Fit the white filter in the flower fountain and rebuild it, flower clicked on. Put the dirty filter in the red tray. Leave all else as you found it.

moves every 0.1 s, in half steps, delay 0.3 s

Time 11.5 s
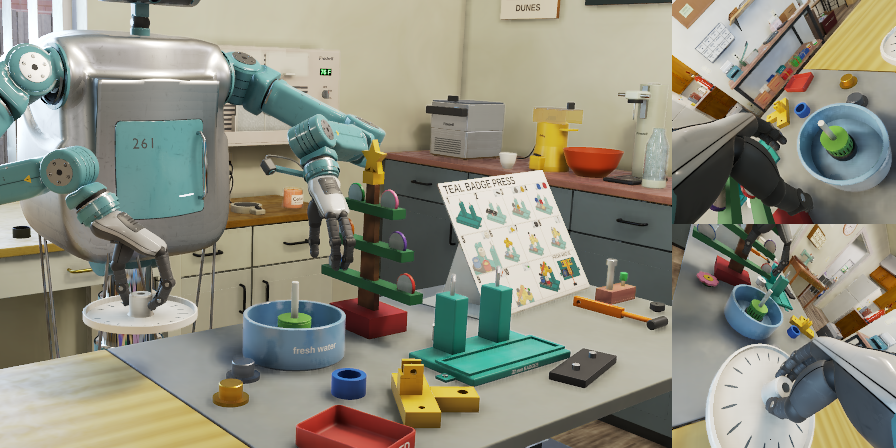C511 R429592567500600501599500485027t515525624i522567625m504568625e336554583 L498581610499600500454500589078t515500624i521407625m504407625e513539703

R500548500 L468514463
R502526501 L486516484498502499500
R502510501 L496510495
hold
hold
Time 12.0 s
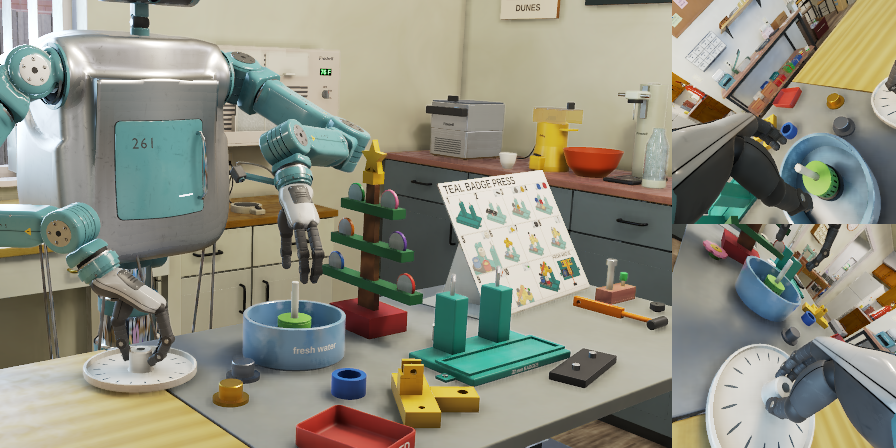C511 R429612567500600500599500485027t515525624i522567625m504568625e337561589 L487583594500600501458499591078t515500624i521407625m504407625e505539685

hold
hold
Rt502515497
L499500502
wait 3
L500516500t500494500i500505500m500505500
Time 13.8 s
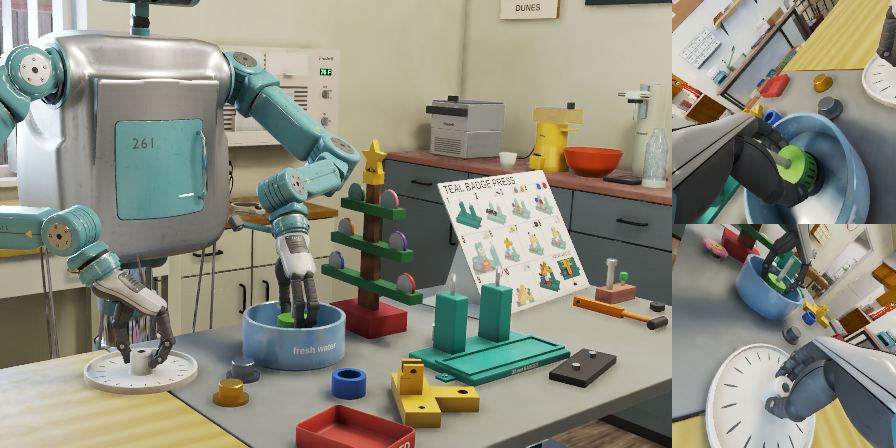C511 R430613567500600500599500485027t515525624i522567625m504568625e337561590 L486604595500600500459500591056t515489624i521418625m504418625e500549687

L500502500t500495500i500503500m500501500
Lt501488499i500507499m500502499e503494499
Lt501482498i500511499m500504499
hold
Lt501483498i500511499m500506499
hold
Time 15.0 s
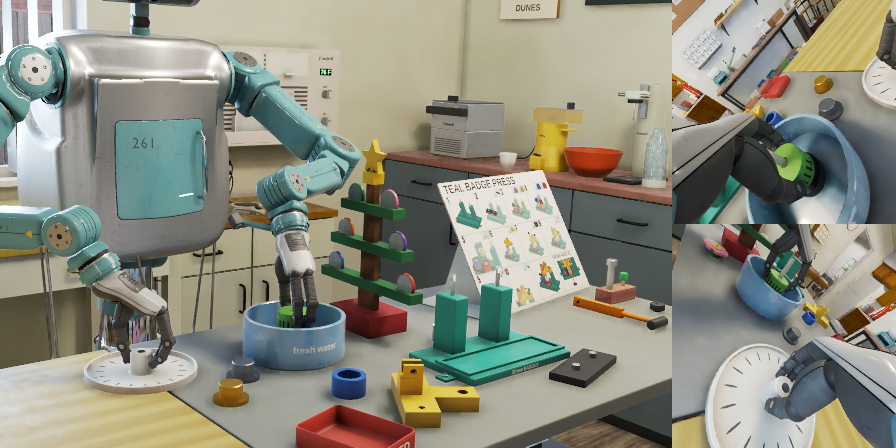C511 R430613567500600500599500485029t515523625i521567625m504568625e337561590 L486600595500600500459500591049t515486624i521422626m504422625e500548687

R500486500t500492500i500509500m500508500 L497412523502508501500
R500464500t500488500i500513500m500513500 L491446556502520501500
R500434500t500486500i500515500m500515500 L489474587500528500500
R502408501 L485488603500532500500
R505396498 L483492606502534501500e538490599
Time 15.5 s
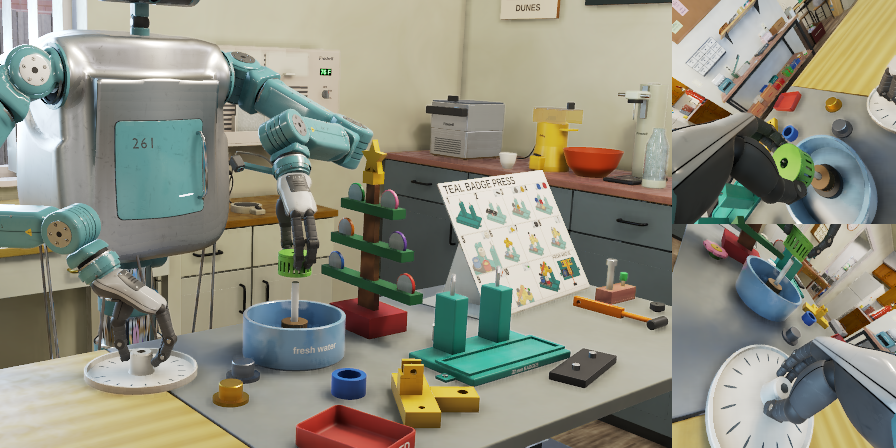C511 R429611567500600500599500485041t515518625i522574625m504574625e337561589 L486576598500600500463500593049t515486624i521422625m504422625e506538686

R512400499 L483494606502536501500e533484601
R530418498 L484494609502536501500
R557442498 L484494609501534503500
R583468496500502500500 L483494606501534503500
R601488496 L486496601502534501500
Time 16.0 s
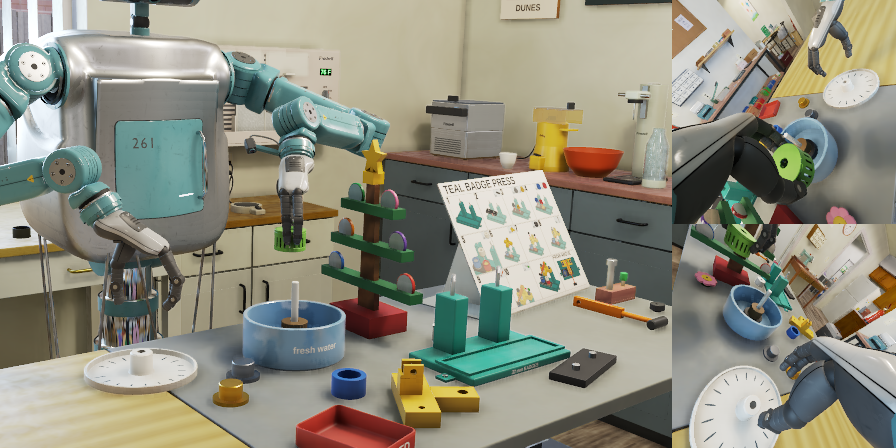C511 R431587567500600500599500485065t515506625i522587625m504587625e337555583 L482573625501600499492501600049t515486624i521422625m504422625e516535709

R608498505500502500500 L487496586502528501500
R607500515500502500500 L490498562502520501500
R598500529500504500500 L494498537502512501500
R590500543 L498500517502506501500
R581500561
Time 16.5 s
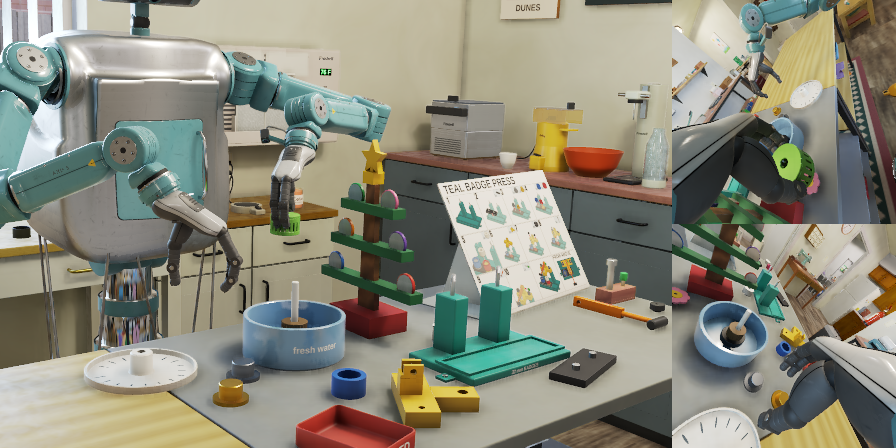C511 R455581567500600501599501484066t515506625i522587625m504587625e362556579 L478571650501600499520500598049t515486624i521422625m504422625e518529736

R575500577498502499500
R568500585
R563500587499504497500
R549506571
R530514545
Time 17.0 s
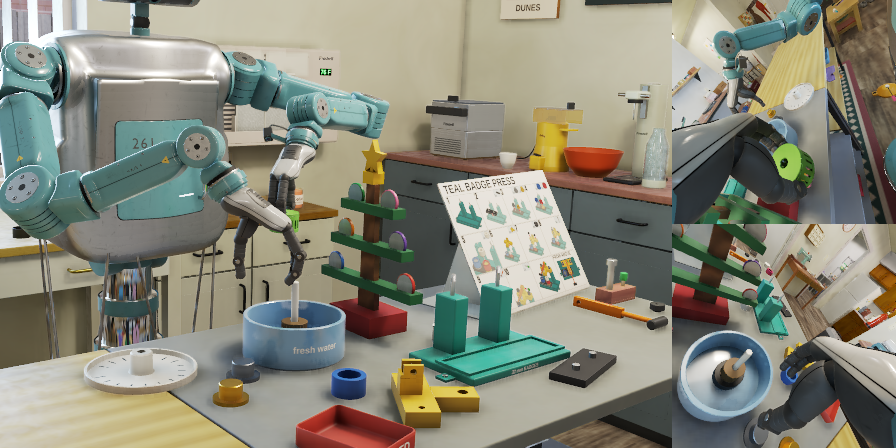C511 R478581582499600500598501481066t515506625i522587625m504587625e385557585 L478571654500600500524500597049t515486624i521422625m504422625e518528741

R514516521
R505510507
hold
hold
R498518499t500501500i499497500m500497500
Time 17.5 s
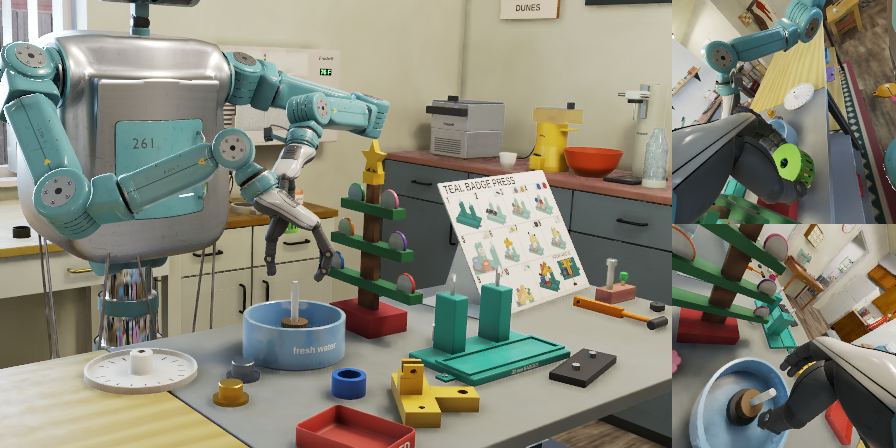C511 R487583595500600500598500480066t515506625i522587625m504587625e395558593 L478571654500600500524500597049t515486624i521422625m504422625e518528741

R498538499t500504500i499495500m500495500
R498558499m500495500
R500566500i500495500m500495500
R500572500t500503500i500495500m500495500
R500568500500500500500t500503500i500495500m500495500
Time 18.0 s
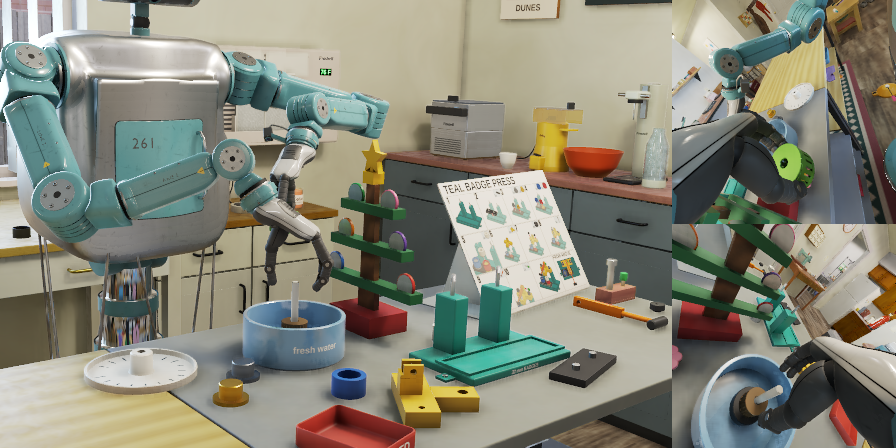C511 R487589595500600500598500480061t515508625i521583625m504584625e394560594 L478571654500600500524500597049t515486624i521422625m504422625e518528741

R499554502t500504500i500495500m500495500
R500538500t500504500i500495500m500495500
R500520500t500504500i500495500m500495500
Rt500504500i500495500m500495500
Rt500505500i500495500m500495500
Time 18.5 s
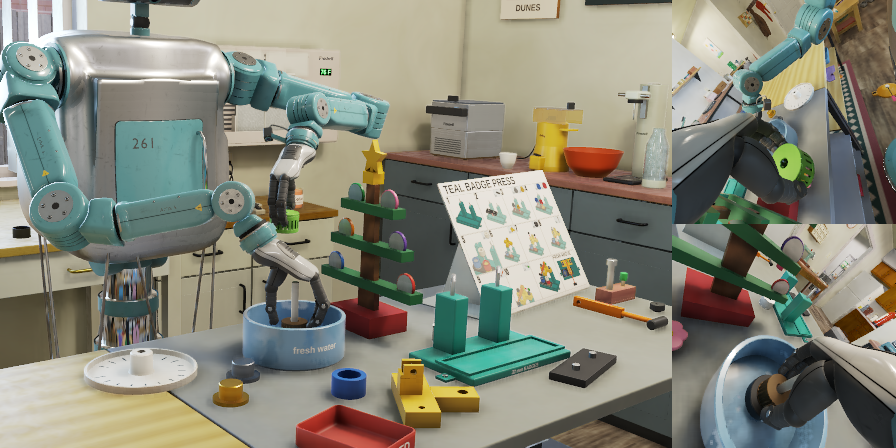C511 R487605596500600500598500480049t515512625i521576625m504577625e391565598 L478571654500600500524500597049t515486624i521422625m504422625e518528741

Rt500505500i501500500m500499500
Rt500505500i500501500
Rt500503499i500497499m500498499
Rt500507499i500493499m500495499
Rt501510498i500490498m500494498
Rt501511498m500494498
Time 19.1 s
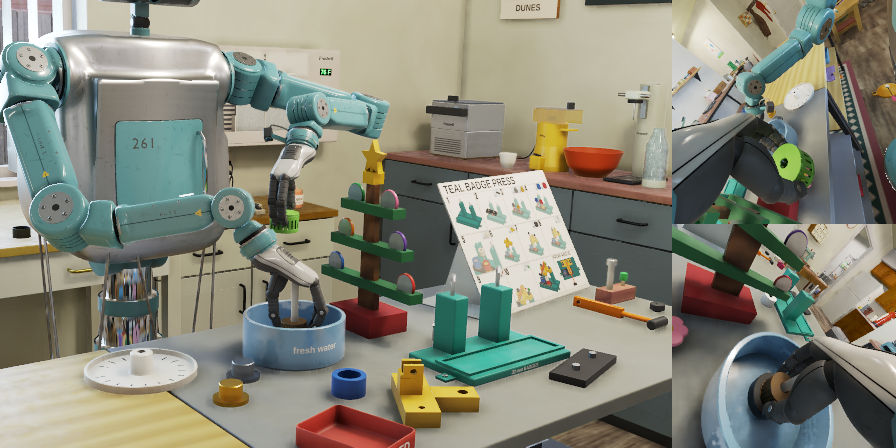C511 R487607595500600500598500480039t515519625i521573626m504573626e391565598 L478571654500600500524500597049t515486624i521422625m504422625e518528741

R500486500t501512498i499491498m500494498
R500462500
R500432500
R500408500
R496396498e518464471
R494394495
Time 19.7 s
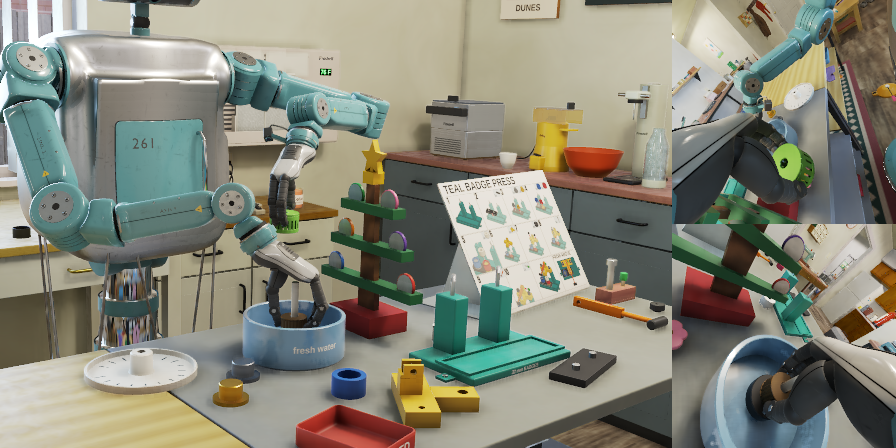C511 R487603596500600500598500480037t515519624i521571625m504572625e391565597 L478571654500600500524500597049t515486624i521422625m504422625e518528741

R474416480500508500500
R444452455500516500500
R422480437502522501500
R413492430501526503500
R413496430499526502500
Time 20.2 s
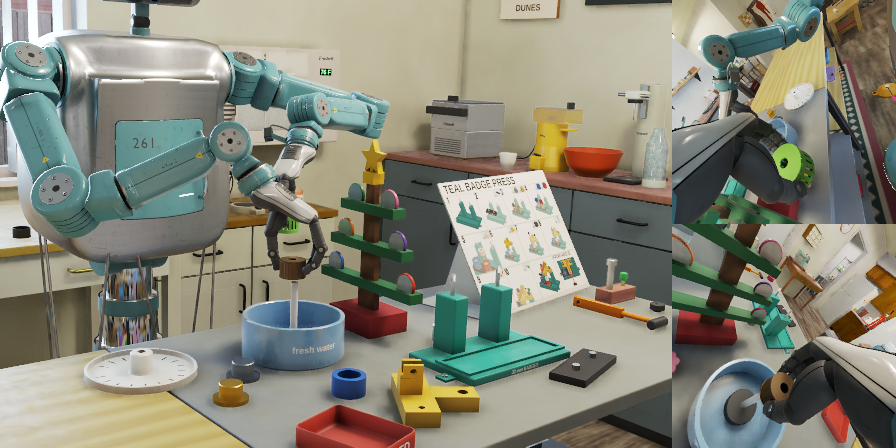C511 R485579594500600500597500478037t516519624i521571625m504571625e394557591 L478571654500600500524500597049t515486624i521422625m504422625e518527741

R413496430500526500500
R411496429500526500500
R411496429499526502500
R413496430499526502500
R413494430500526500500
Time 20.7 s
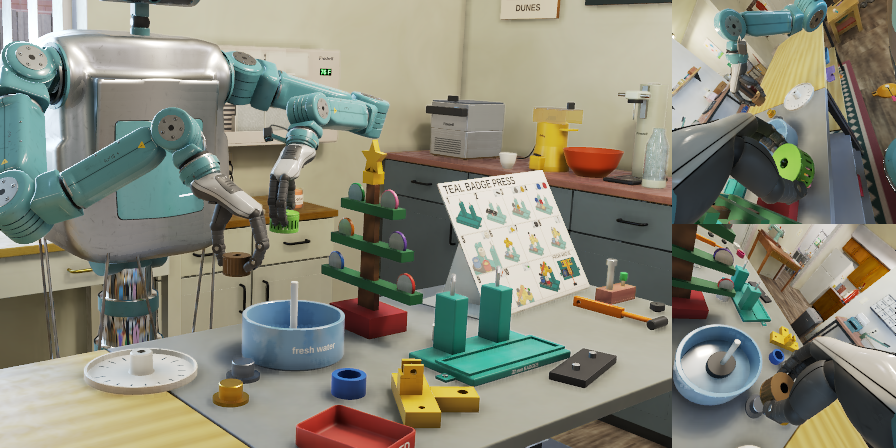C511 R463575576500600500590500457037t516519624i521571625m504571625e375559584 L478571654500600500524500597049t515486624i521422625m504422625e518527741

R411494429500526500500t499512498m501495499
R411496429502526501500
R411496429501526503500
R411496429499526502500
R411494429499526502500
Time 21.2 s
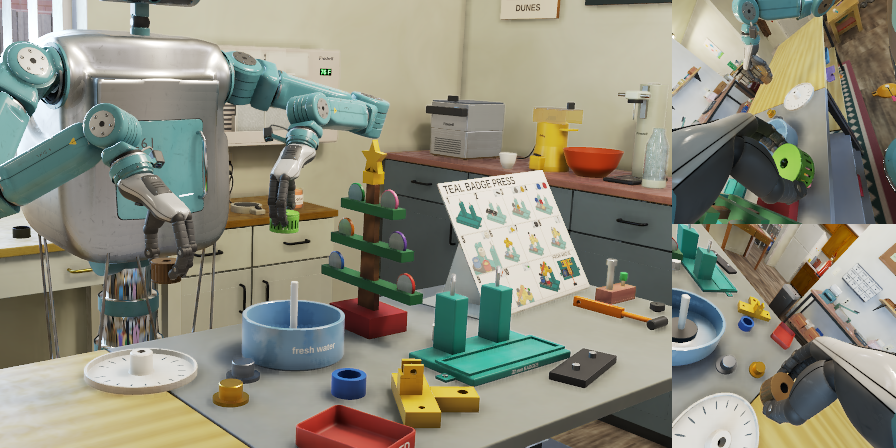C511 R439574557501600500577500436037t516519624i521571625m504571625e354557581 L478571654500600500524500597049t515486624i521422625m504422625e518527741

R413494430500526500500
R413494430500526500500
R411496429499526502500
R413496430499526502500
R418496432500524500500
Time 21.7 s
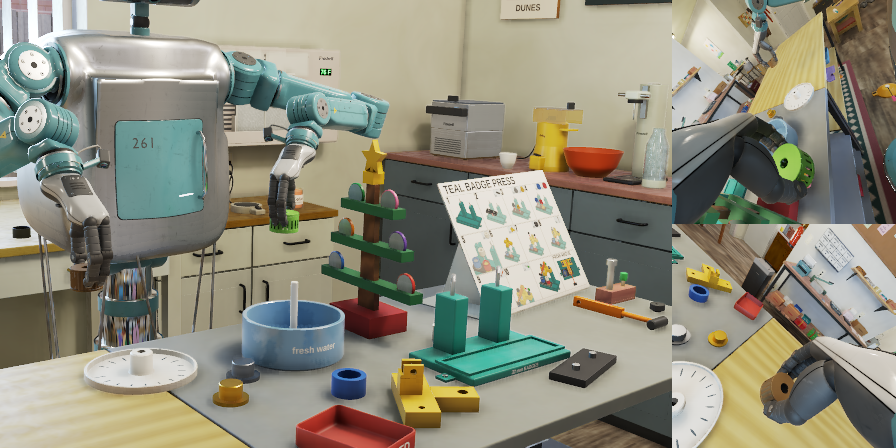C511 R415573538500600501560500420037t515519624i521571625m504572625e336551581 L478571654500600500524500597049t515486624i521422625m504422625e518527741

R429496442500520500500e467474503
R445496458499516502500
R468496474497510501500
R488498489
hold
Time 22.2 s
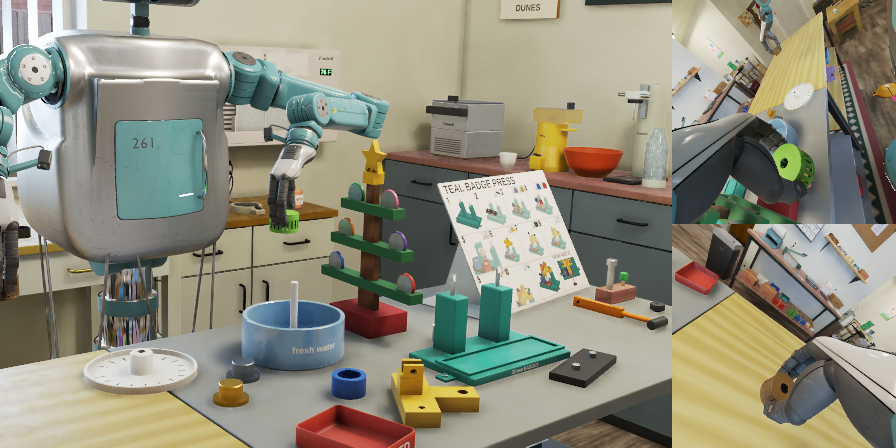C511 R393572521500600501541501409037t515519624i521571625m504572625e325544582 L478571654500600500524500597049t515486624i521422625m504422625e518527741

hold
hold
B501500503
Rt501512498 B502501512
B505502524
B507503536
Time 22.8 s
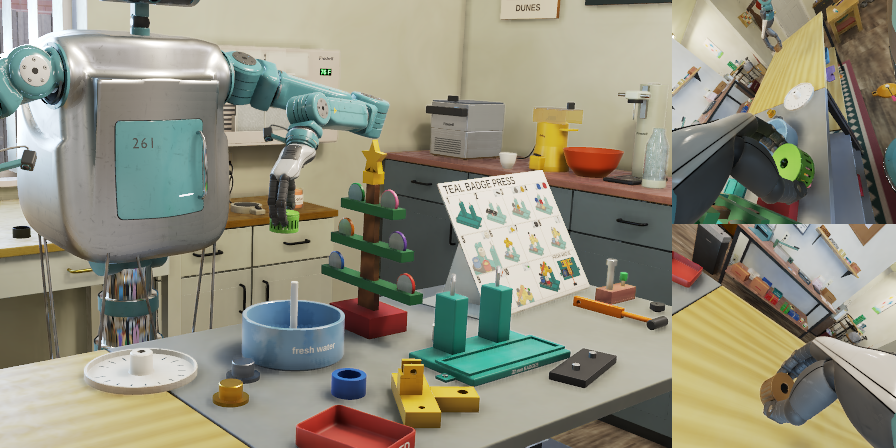C511 R389571517500600500537500407037t515519624i521571625m504572625e323543582 L478571654500600500524500597049t515486624i521422625m504422625e518527741

B509505547
B511506556
B513506564
B514506570
B514507573
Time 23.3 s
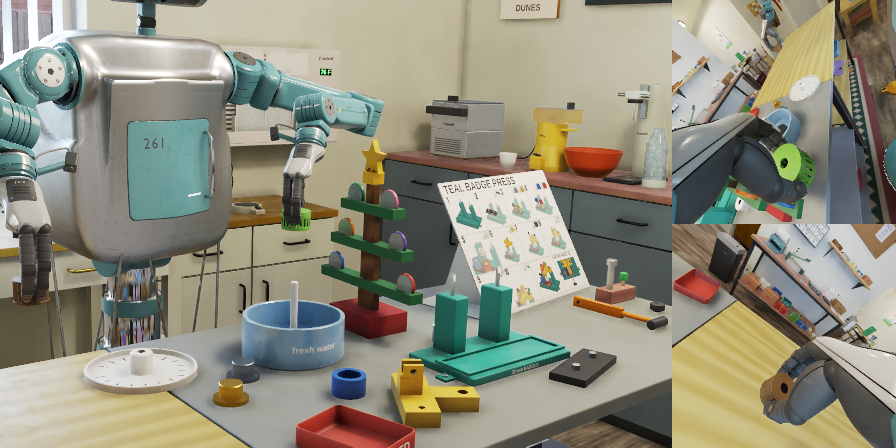C511 R411571517500600500547500412037t515519624i521571625m504571625e339543574 L484571662500600500513500599049t515486624i521422625m504422625e515527753

B514507574
B514507572
B514507569
B513506564
B511505556
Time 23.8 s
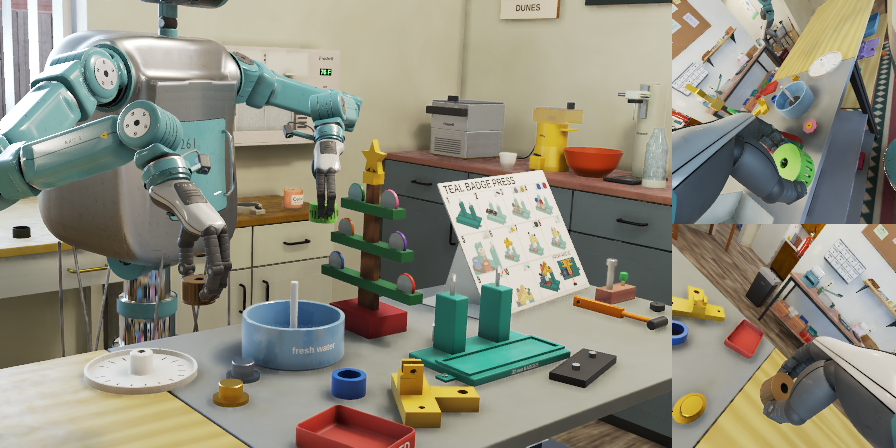C511 R465571525500600500569500427037t515519624i521571625m504571625e380543561 L497571685500600500486500599049t515486624i521422625m504422625e502527781

B509504547
B507504537
R498500499 B505502525
B502501512
hold
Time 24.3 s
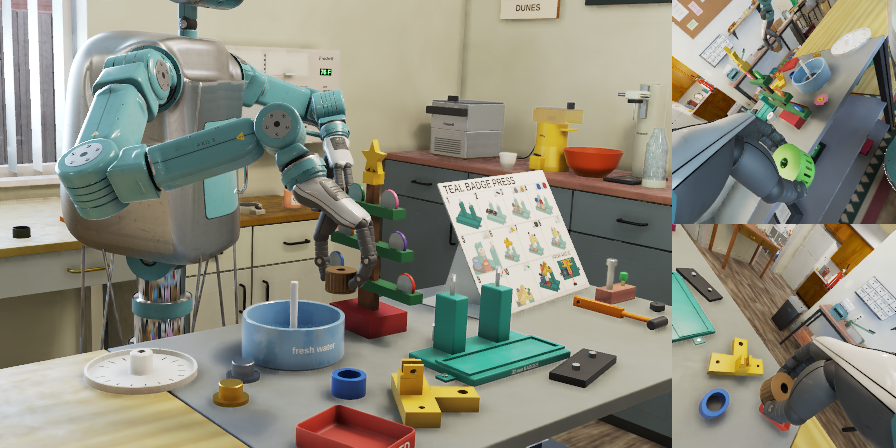C511 R509571544500600500584500445037t515519624i521571625m504571625e418543560 L503571707500600500463500593049t515486624i521422625m504422625e485527801

hold
hold
hold
R497512480t502512498
R494528459
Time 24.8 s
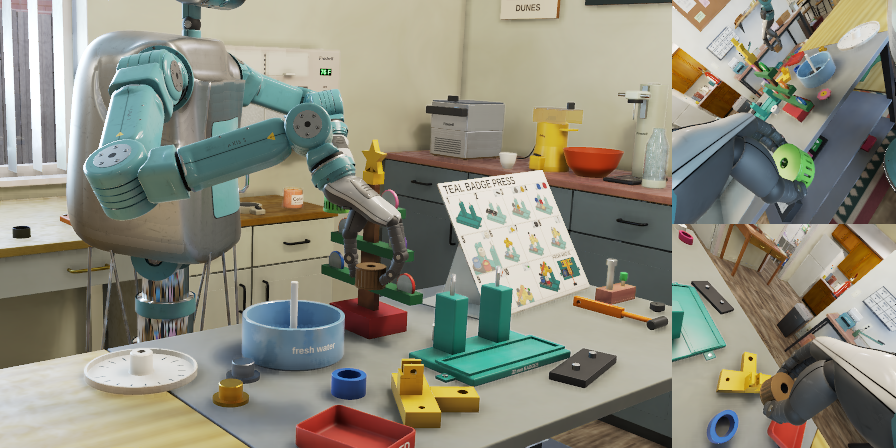C511 R516571549500600500586500449037t515519624i521571625m504571625e425543560 L503571712500600500459500591049t515486624i521422625m504422625e481527805

R491544435
R490554420
R489560413
R489560409
R489560409
